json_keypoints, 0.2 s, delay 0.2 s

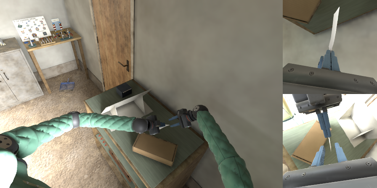R 875 -25 294, -31 59 -74, 48 77 42, 31. L 833 10 277, 82 -23 -52, 48 77 42, 0. Base. Camera 257 -316 1135, 54 50 -68, 71 -71 4
{"right": {"points": [912.2, -96.4, 383.7, 863.1, -45.1, 283.7, 887.4, -5.6, 305.1]}, "left": {"points": [733.6, 37.0, 339.3, 837.3, 17.7, 281.1, 827.7, 2.2, 272.6]}, "base": [0.0, 0.0, 0.000]}

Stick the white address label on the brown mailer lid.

{"right": {"points": [913.4, -93.8, 382.8, 864.3, -42.6, 282.7, 888.6, -3.0, 304.1]}, "left": {"points": [735.3, 38.9, 338.5, 839.0, 19.6, 280.4, 829.3, 4.1, 271.8]}, "base": [0.0, 0.1, 0.000]}
